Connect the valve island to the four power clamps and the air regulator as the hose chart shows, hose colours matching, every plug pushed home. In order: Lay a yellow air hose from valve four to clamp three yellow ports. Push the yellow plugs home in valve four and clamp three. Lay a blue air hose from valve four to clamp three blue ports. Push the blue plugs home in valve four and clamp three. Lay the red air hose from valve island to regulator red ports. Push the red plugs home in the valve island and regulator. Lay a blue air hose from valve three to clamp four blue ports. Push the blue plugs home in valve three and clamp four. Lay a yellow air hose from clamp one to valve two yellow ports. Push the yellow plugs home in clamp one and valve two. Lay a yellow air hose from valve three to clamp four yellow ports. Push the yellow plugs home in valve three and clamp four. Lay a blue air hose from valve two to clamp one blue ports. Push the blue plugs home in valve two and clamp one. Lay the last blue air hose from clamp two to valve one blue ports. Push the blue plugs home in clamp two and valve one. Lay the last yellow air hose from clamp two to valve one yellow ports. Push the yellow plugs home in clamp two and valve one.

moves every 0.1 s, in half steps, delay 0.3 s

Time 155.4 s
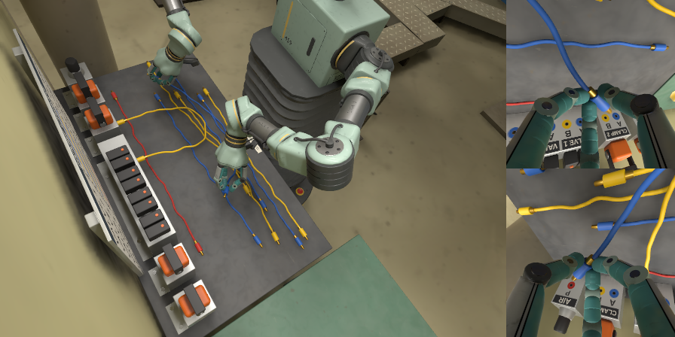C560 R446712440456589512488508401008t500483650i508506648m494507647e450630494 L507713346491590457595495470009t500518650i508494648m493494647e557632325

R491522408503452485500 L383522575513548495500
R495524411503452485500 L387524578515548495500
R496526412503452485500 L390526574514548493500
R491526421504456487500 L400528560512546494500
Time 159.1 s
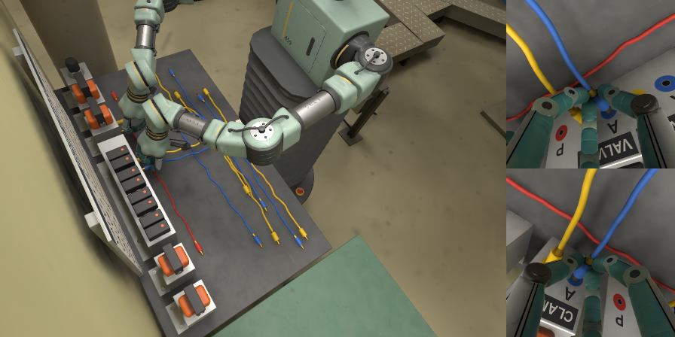C560 R430725398473596489558507419008t500483650i509505648m494507647e453651472 L451725367478597489549501413009t500518650i508494648m493494647e529655349

hold
hold
hold
R500498500496498506500t500502496i505503498m491501499 L502498499494500505500t500497496i506498498m492498499
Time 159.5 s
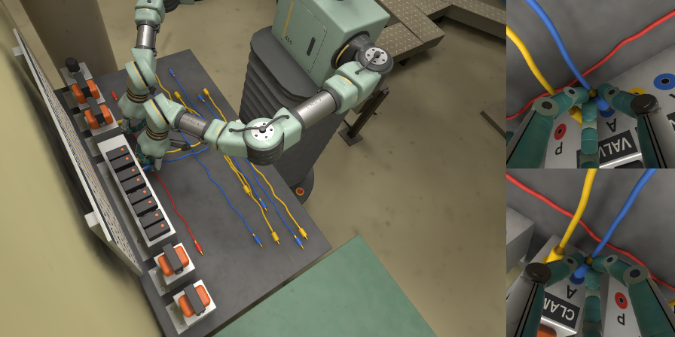C560 R429725397472595488558507418008t500483650i509505648m494507647e453651472 L450725366477597488549500413009t500518650i508494648m494494647e528655349

R501500502496498513500t500498496i510506498m485504499 L504498500489502510500t500501495i511495497m486495499
R504502503492496524500t500498495i511506497m484504499 L504500500480504519500t500501495i512494497m485495499
R506504504487494531500i510505498m486504499 L506502504474504524500t500501496i511495498m486495500
R506502504485492537500t500499500i503501501m491503501 L505502502468504530500t500501500i503498501m489497501
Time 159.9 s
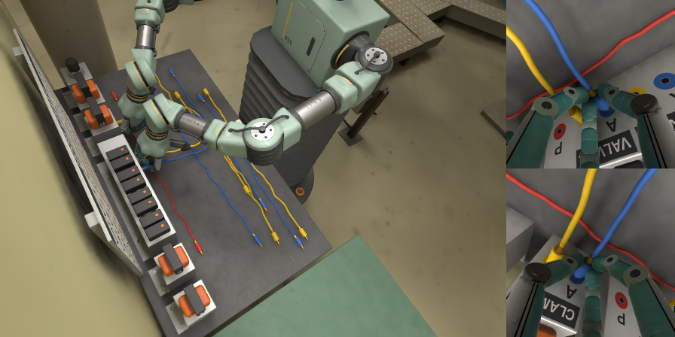C560 R429725397471595488558507419009t500482649i510506648m494507647e453651472 L450725366477596487549500413010t500518650i509494648m493494647e529655349

R505504504484492539500i499499501m494501501 L506504504466504531500t500501502i499501502
R505504504482492540500t500500502 L506504504467506532500
R505504504482492540500t500500501i498499500m503499501 L505506502467506532500t500500501i497501500
R506504504482492540500m505499501 L505506502469506532500i498501500m502501501
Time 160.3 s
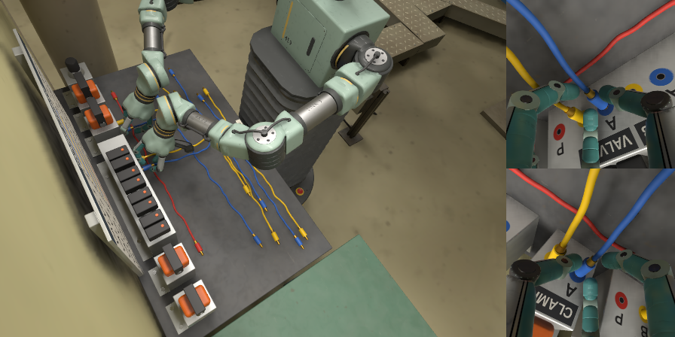C560 R429726397457589482559511420028t500480645i520512645m479511645e452653476 L450726366465591476547494412028t500520644i520488645m480489645e530655347

R505502502484492539500 L505506502467506532500m505502501
R504504503484492539500 L504504500467506532500m506502500
R502504504484492539500m502499500 L504506500467506532500m505501500
R501504502482492540500 L502504499467504532500
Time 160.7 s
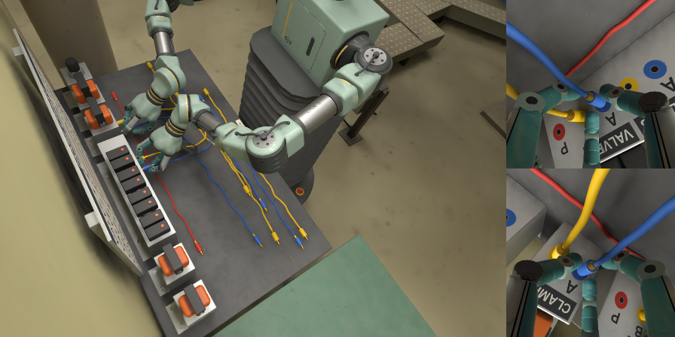C560 R429727398438573470559518421026t500480646i518510646m480511647e453660480 L450727365447575460546485412028t500520647i517490647m477488647e532660346

R501504502482492540500 L502504499467504532500e500546518
R501504502482492540500 L502502499467504532500
R501502502483492538500 L504502498468506530500
R501498502489494528500 L504500498477504521500
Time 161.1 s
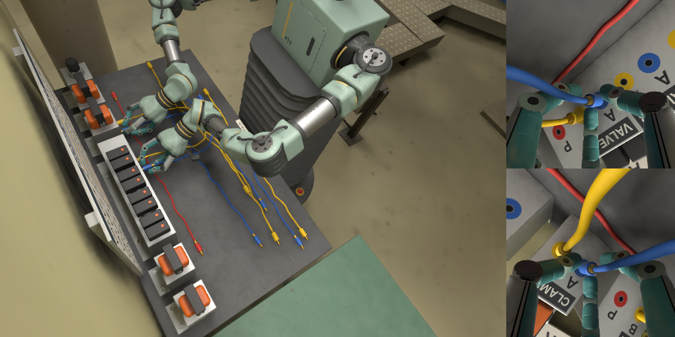C560 R428727398425554462558524422024t500480646i518510646m483510647e454668482 L450728365434555449547477415024t500520647i517490647m482490647e533668348

L502498499487502514500
R503498501
hold
R503498501498500501500
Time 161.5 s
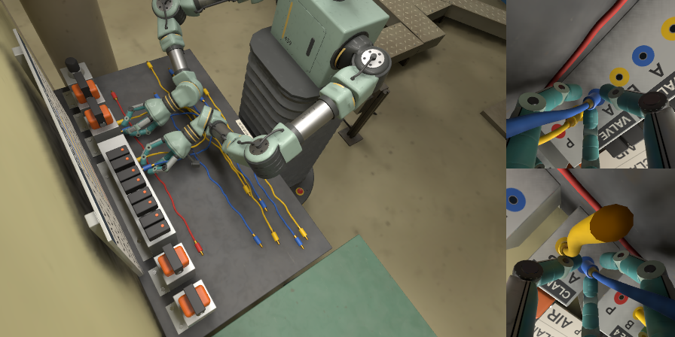C560 R427727398419537455556528422024t500480646i518510646m483510647e456674484 L450728364426538444548472417024t500520647i517490647m483490647e534673350

hold
hold
hold
Rt500505500i497498500m505497500 Lt500495500i495503500m505503500
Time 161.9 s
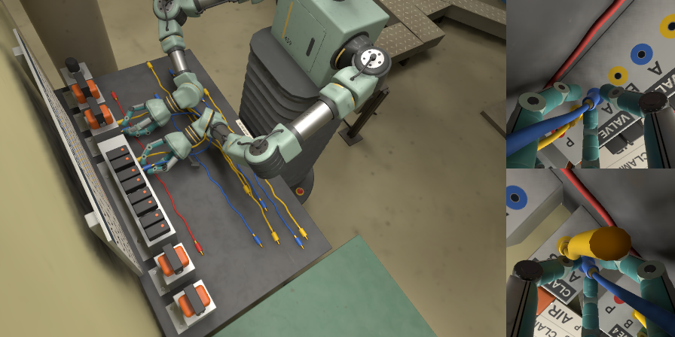C560 R427727398418534454556529422024t500480646i518510646m483510647e456675484 L449728364425534443549471418024t500520647i517490647m483490647e534674350

hold
Ri497498500 Lt500495500
Rt500505500i496498500m501500499 Lt500495500i495503500m505503500
Rm500500499 Lt500495500i495503500m501501500
Rt500501500i496498500 Lt500496498i494503497m506504497
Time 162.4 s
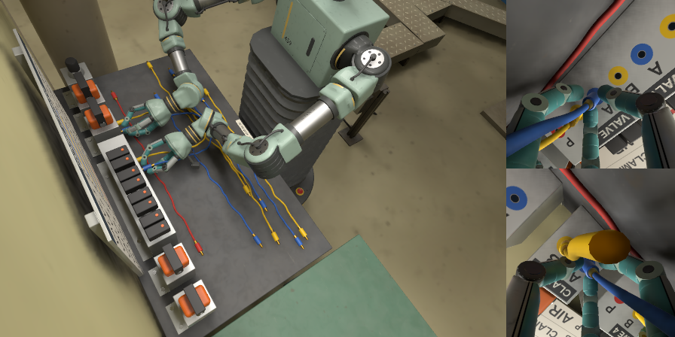C560 R427727398418534454555529422018t500484646i516509646m486508647e456675484 L449728364425534443549471418017t500517647i514492647m486492647e534674350

Rt500501499i499499499m502499499 Lt500485492i482511488m519511488
Rt500510495i489493493m513492493 Lt500480489i476514483m525515483
Rt500519490i479488486m523487486 Lt500481490
Rt500521488i476486483m526485482
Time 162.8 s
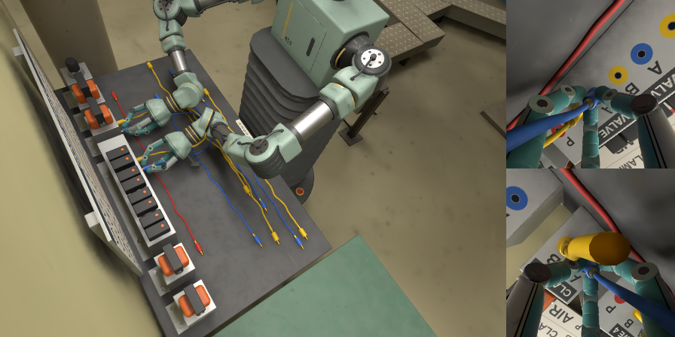C560 R427727398418534454555529422014t500486647i513508647m486508647e456675484 L450728364425534443549471418012t500514647i511493647m487492647e534674350

R501496497 L502498499
R497496495m524485483 L495496496i478513485
R491494491t500521487i476486482m525484481 L489496492
R485494488t500522486i474485480m527483479e498484483 L485494488t500481489i477514483m525515483
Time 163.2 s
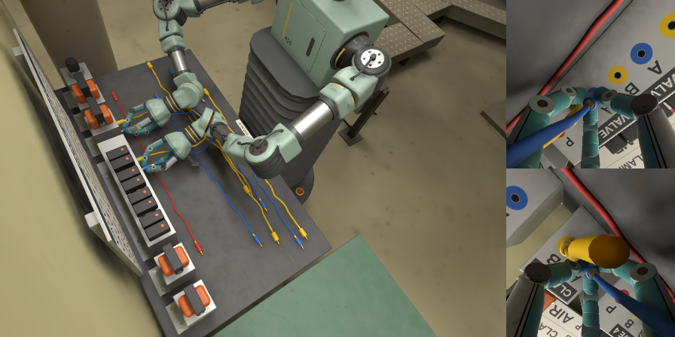C560 R427727398418534454555529422010t500488646i511507645m488507646e456675484 L449728364425534443549471418009t500513646i510494646m488493647e534674350

R479496486 L481496485t500479488i474515481m527516481
R478496484 L478496484t500476486i472516478m529518478
R477498485i475485481 L478498484t500476485i470517476m530519476
R478500484 L479500486
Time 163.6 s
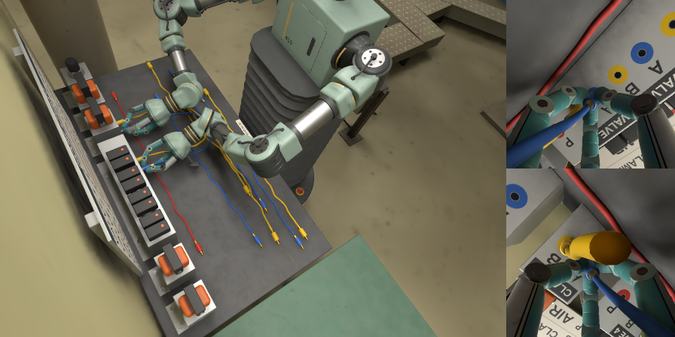C560 R427727397418534454556529422009t500489646i511507645m488507645e456674483 L449727364425534443549471418009t500513646i510495646m489493647e533674351

L485502488
hold
hold
hold
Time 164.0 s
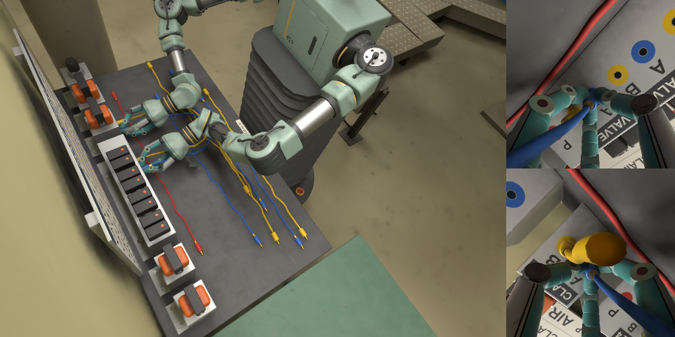C560 R426727396418534454556529422009t500489645i511506645m489507645e456673482 L447727363425534443549471418008t500513646i510495646m489493646e533673351

R493498495 L495500494
R502498499 L504500498
R506498504 L507500501
R509498504 L511500504
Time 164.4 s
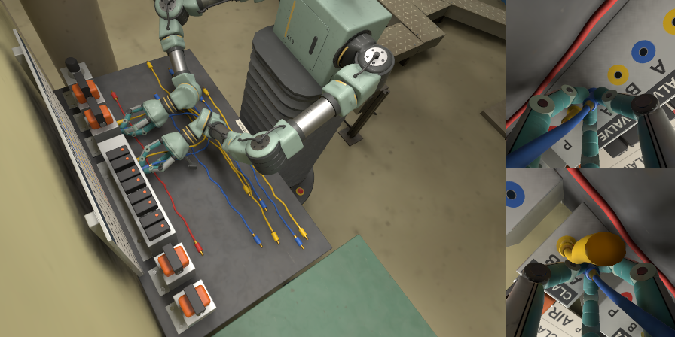C560 R426727396418534454556529422009t500489645i511506645m489507645e456673482 L447727363425534443549471418008t500513646i510495646m489493646e533673351

R509498504
hold
L508500503
hold
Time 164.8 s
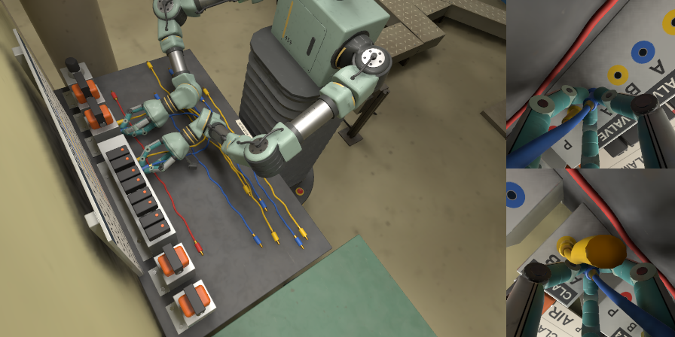C560 R426727397418534454555529422009t500489645i511506645m488507645e456674483 L448727363425534443549471418009t500513646i510495646m489493647e533674350

hold
R505498502t500512494i486492492m515491491 Lt500478487i474515479m527517479
Rt500499500i499500500m501500500 L505500502t500490494i486507490m515510490
R503498501t500499500i501501500m499501500 L504500500t500504499i502498498m499500498e493492504
R502498499501500497500t500498500i502501500m498501500 L503500501501500497500t500508501i508495501m493497500
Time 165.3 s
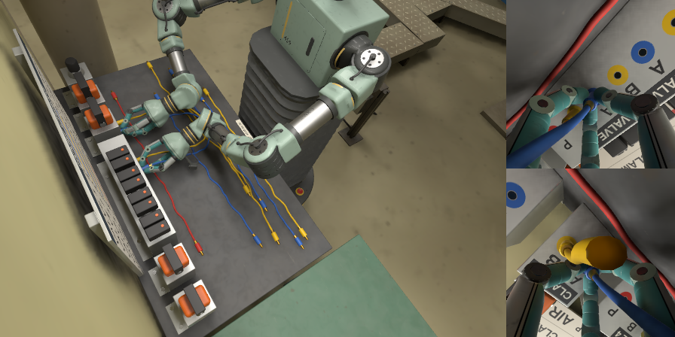C560 R426727397418534454555529422009t500488646i511507645m488507646e456674483 L448727363425534443549471418009t500513646i510495646m489493647e534674350

R502494499503502492500t500497499i503502499m498502499 L503496501505498493500t500509501i509494501m492496500
R504490500505504484500t500494500i505503500m496502500 L504490503512496489500i509495501
R507484501510506475500t500494500i504502501m496502500 L506484504521494480500t500502500i504498500m497499500
R511482504513508464500i503502502m497501501e485450492 L510482506528494475500i501500500m499500500
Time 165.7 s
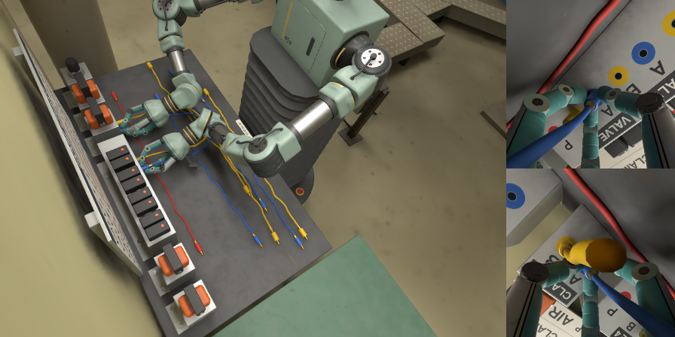C560 R426727397418535454556529422015t500486646i513508646m485508646e456674483 L448728363425535443549471418018t500518646i514492646m485491646e533674351

R515478503515508459500i502501501 L512478510532492470500m501501500
R518476504516508456500 L514478513536492468500
R519476506515508454500i501500500 L514474513536492468500i499500500m501500500
R520474508515510454500 L515472512536490470500e493446490
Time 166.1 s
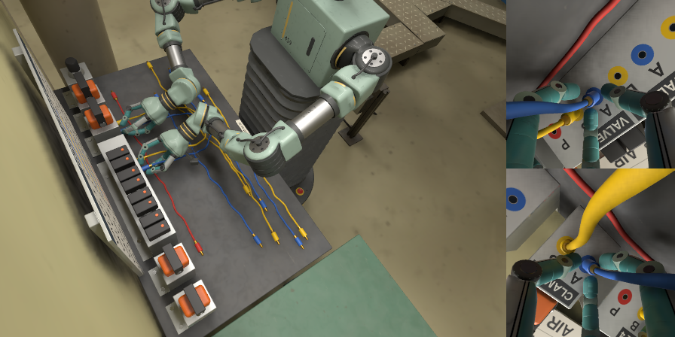C560 R427726397423549459557525422025t500479646i517510647m482510646e455670483 L449726364431549446548475416028t500522647i519489646m480489647e533669349

R521466514511514456500 L520466512536486473500
R522458518510520459500 L526458511535480476500
R524448526507526461500 L533448512533474477500
R526442529506532463500 L539442510530468480500
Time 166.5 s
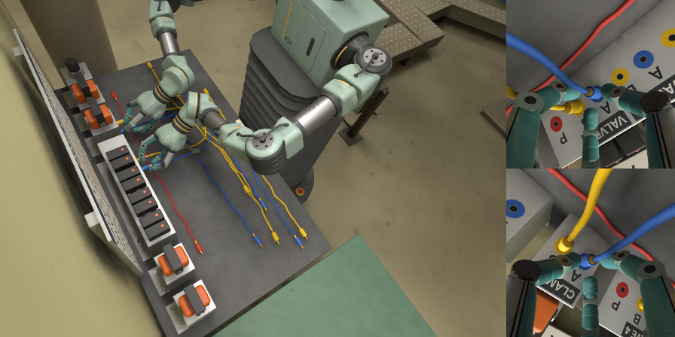C560 R430723398436570468558516420026t500479646i518511647m481510647e452660482 L451724366444570455549484415027t500522647i519489646m482489647e532661346

R520444535503536467500 L542442499529464483500
R513450538503542471500 L548450484527458486500
R494466546497548477500 L553466455523452493500
R479482551493554481500 L559482430520448499500
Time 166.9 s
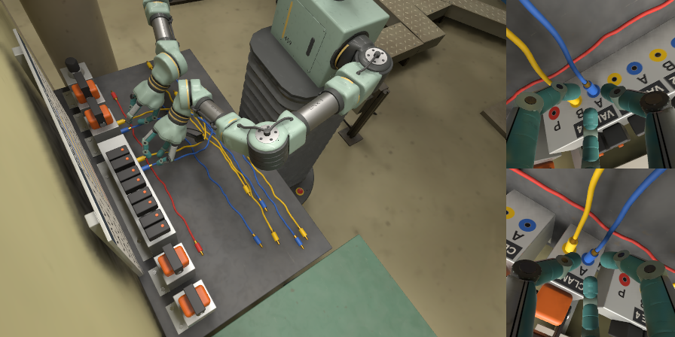C560 R434716403449584479548508413026t500479646i518511647m482510647e451651482 L456716368460583462560492421027t500522647i518489646m482489647e531652345

R462496558488558486500 L563496403518442504500
R455504561487560488500 L567504390517440507500
R449508564486562489500 L568508382516438510500
R448510565484564490500 L569508380514438511500
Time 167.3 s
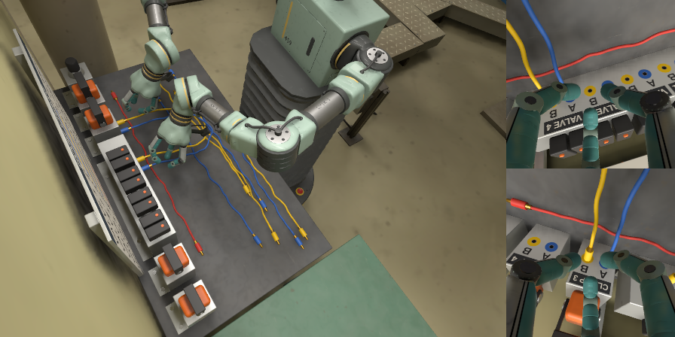C560 R432711412457590491519499402026t500479646i518511647m482510647e450643486 L467711358474590464582500442027t500522647i518489646m482489647e537645338

R448510565484564490500 L569508380514438511500
R448510565484564490500 L570508377514436511500
R449508562484562490500 L569510380514436511500
R449510562485562492500 L567512381514438511500
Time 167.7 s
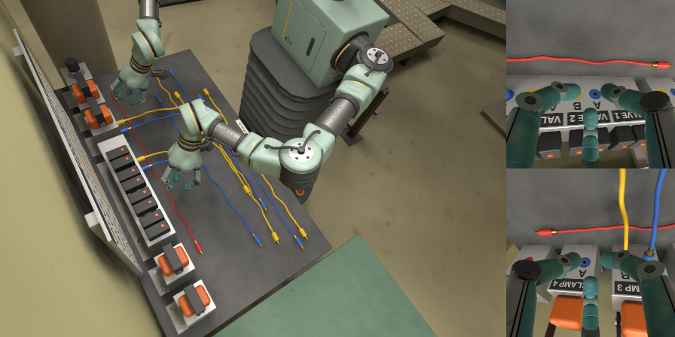C560 R424713421460592497488492401026t500479646i518511647m481510647e450643491 L476713341481592465595508470027t500522647i518489646m482489647e547645330

R449518558485562492500 L562518388514440511500
R451530550485560492500 L551530398514442511500
R456550532487554491500 L531550419513446509500
R463564515487544493500 L511564443511454508500
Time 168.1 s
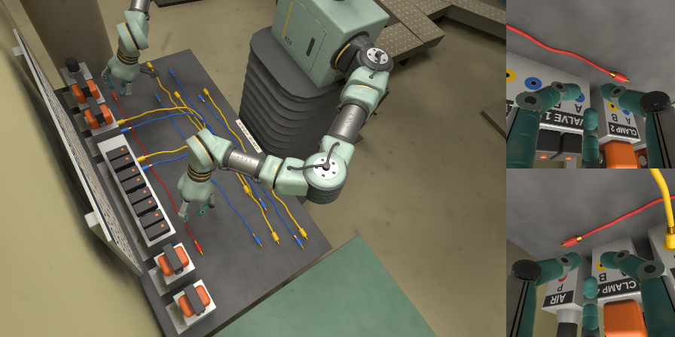C560 R415715431465594502454485413026t500479646i518511647m481510647e449644497 L487715321488594467599515506027t500522647i518489646m482489647e560646323

R477554503491528496500 L500554469507470505500
hold
R498508501498506501500
hold
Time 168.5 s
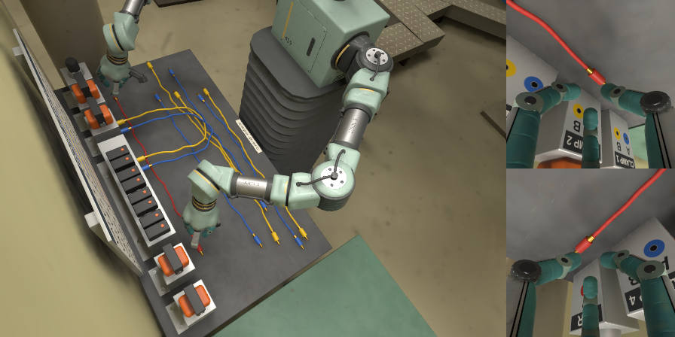C560 R408723436471596505429482432026t500479646i518511647m481510647e450649498 L492724308492596472591518536027t500522647i518489646m482489647e566650321

hold
hold
Lt500507500i494504501m506504501
hold
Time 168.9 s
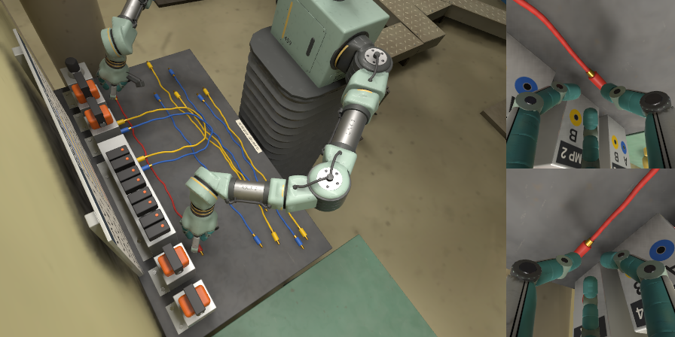C560 R407726436471596505426481435026t500479646i518511647m481510647e450651497 L491726307492596472590519540027t500522647i518489646m482489647e565652321

L501498502i494504501m506504501
Li492504499m508505499
Li493504499
Li495503499
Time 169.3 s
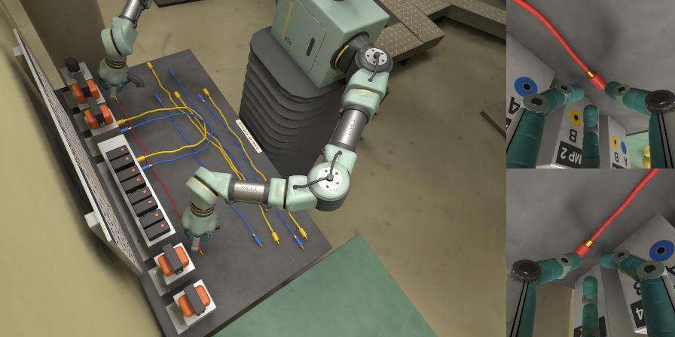C560 R407726436471596505426481435026t500479646i518511647m482510647e450651497 L491726307492596472590519540024t500528647i514492648m486492648e565652321

hold
hold
hold
hold
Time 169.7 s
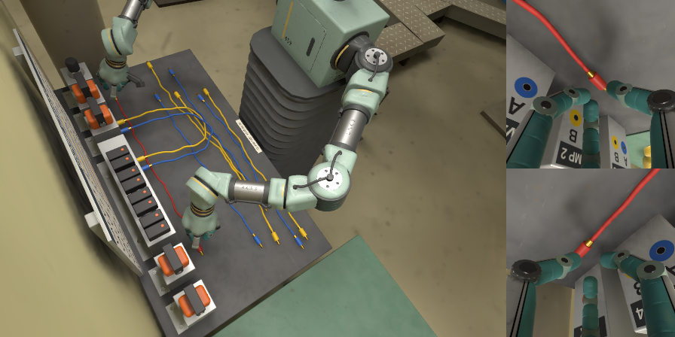C560 R407726436471596505426481435026t500479646i518511647m481510647e450651497 L491726307492596472590519540014t500529646i507496647m492496647e565652321

hold
L501496502
hold
hold
Rt500493501i493496501m507496501
hold
hold
Ri492496499m508496499
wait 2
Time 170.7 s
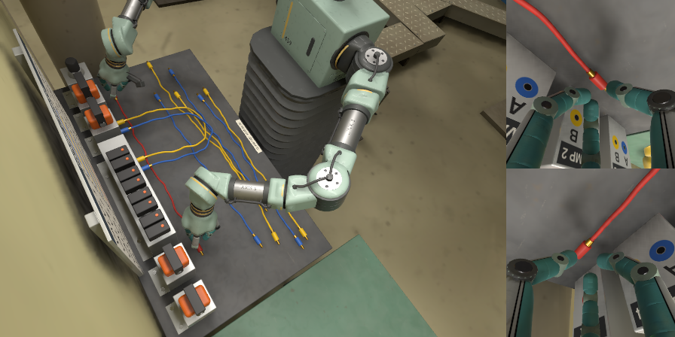C560 R407726436471596505426481435022t500473647i513508648m486508648e450651497 L491726307492596472590519540014t500529646i507496647m492496647e565652321

hold
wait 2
R497514499500498500500 L498512501
R495528498 L495528498
R494538496e503522474 L492536497
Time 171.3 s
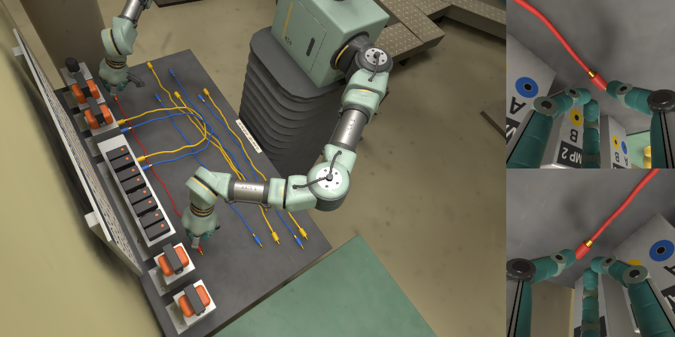C560 R407726436471596505426481435014t500472647i507505647m493504647e450651497 L491726307492596472590519540014t500529646i507496647m492496647e565652321

R495534498500498500500 L494534496
R499526498502498499500 L497526499
R504518503503498496500 L502518504503500496500
R509510504507500492500 L507510505504500489500
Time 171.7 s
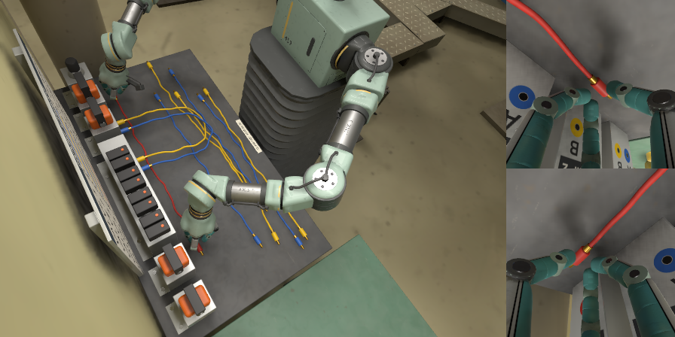C560 R406731435471596505427481434014t500472647i507505647m493504647e450653496 L490731306493596472590519540014t500529646i507496647m492496647e563655322

R511506508513500486500 L511506508507500483500
R513506509516500483500 L514506511509500478500
R514504511516500483500 L514504511511500477500
R516504510516500483500i500499499 L515504512509500478500
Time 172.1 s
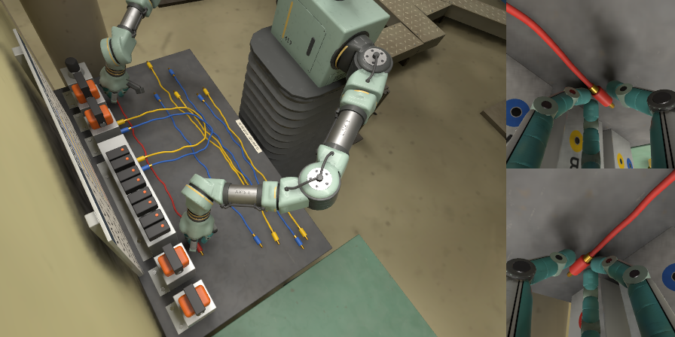C560 R407734436474596507427485433014t500472647i507505647m493504647e450655494 L490734307496596473590515540014t500529646i507496647m492496647e561657323

R516504510514500484500i500498499 L514502511508500480500
R513500507510500488500i500499499 L511500508507500487500
hold
L506498504501500497500
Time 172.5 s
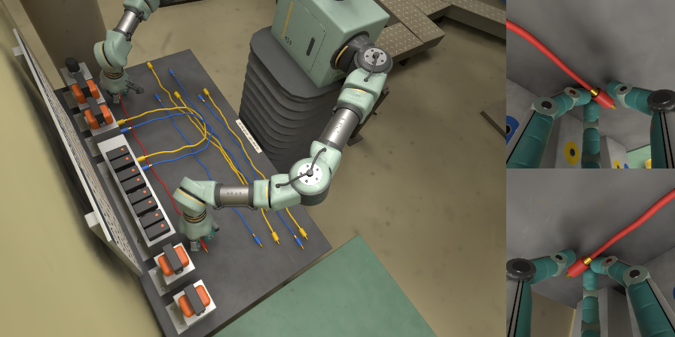C560 R409735437483597516426498433014t500472647i507504647m493504647e451655488 L492735308508597479591501540014t500529646i507496647m492496647e556657326

hold
Ri499500500
L501496502
R503498501
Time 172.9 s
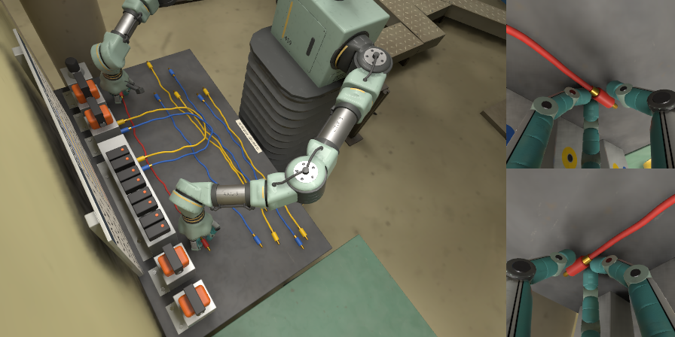C560 R410736438487597519426503433014t500472647i508504646m493504647e451656486 L494736309512597481591496540014t500529646i507496647m492496647e554657327

hold
hold
hold
Lt500497502
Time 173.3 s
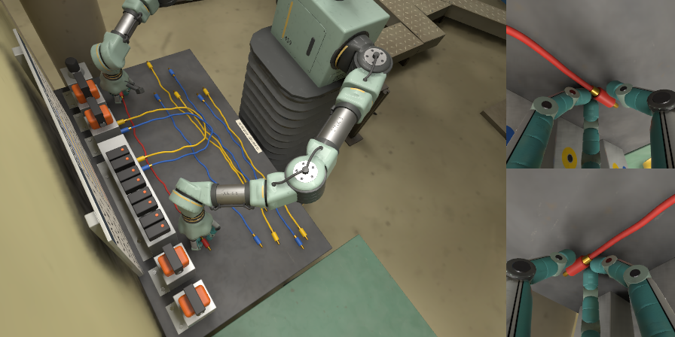C560 R410736438487597519426503433014t500472647i507504646m493504647e451656485 L493736309512597481591496540014t500529646i507496647m492496647e554657327

hold
hold
Lt500496501
hold
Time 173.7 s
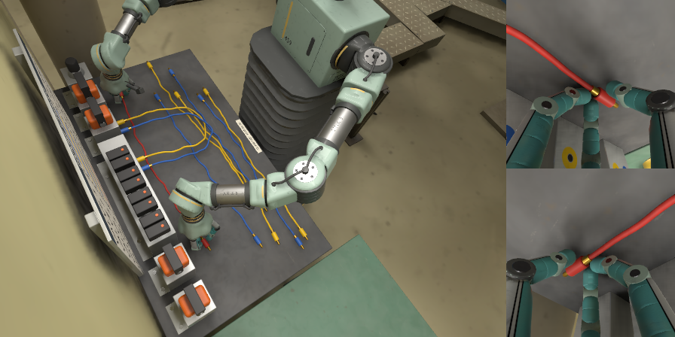C560 R410736438487597519426503433014t500472647i507504646m493504647e451656485 L493736309512597481591496540013t500527648i507496647m492496647e554657327

Lt500496501
Lt500496501
Lt500495501
Lt500495500i499501499
